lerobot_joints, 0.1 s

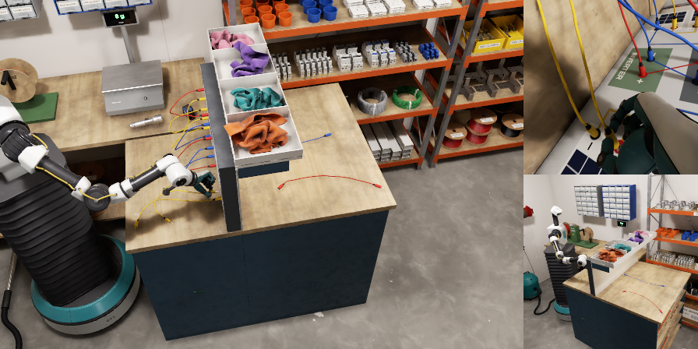R joints 30 44 72 49 -65 -85, 563 -581 115, 40 -55 -73, 59 77 -26, 1, tips 21 35 106, 20 57 107, 6 46 63, -10 43 56, -22 42 51. Torso joints 407. Base. Camera -93 -1794 1691, 41 54 -73, 78 -63 -3
{"j1.pos": 30.2, "j2.pos": 43.6, "j3.pos": 72.0, "j4.pos": 49.1, "j5.pos": -64.9, "j6.pos": -85.0, "grip.pos": 2, "thumb_x.pos": 20.7, "thumb_y.pos": 34.7, "thumb_z.pos": 105.5, "index_x.pos": 20.0, "index_y.pos": 56.7, "index_z.pos": 107.5, "middle_x.pos": 6.4, "middle_y.pos": 45.6, "middle_z.pos": 62.5, "ring_x.pos": -10.4, "ring_y.pos": 43.1, "ring_z.pos": 55.7, "little_x.pos": -22.4, "little_y.pos": 42.2, "little_z.pos": 50.9, "t1.pos": 407.5, "forward.pos": 0.0, "left.pos": 0.0, "turn_left.pos": 0.0}

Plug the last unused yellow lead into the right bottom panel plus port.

{"j1.pos": 31.6, "j2.pos": 44.1, "j3.pos": 69.9, "j4.pos": 52.7, "j5.pos": -66.2, "j6.pos": -90.1, "grip.pos": 0, "thumb_x.pos": 22.2, "thumb_y.pos": 46.2, "thumb_z.pos": 100.2, "index_x.pos": 20.8, "index_y.pos": 46.6, "index_z.pos": 101.5, "middle_x.pos": 6.4, "middle_y.pos": 45.6, "middle_z.pos": 62.6, "ring_x.pos": -10.5, "ring_y.pos": 43.1, "ring_z.pos": 55.6, "little_x.pos": -22.0, "little_y.pos": 42.1, "little_z.pos": 51.1, "t1.pos": 407.5, "forward.pos": 0.0, "left.pos": -0.1, "turn_left.pos": 0.0}
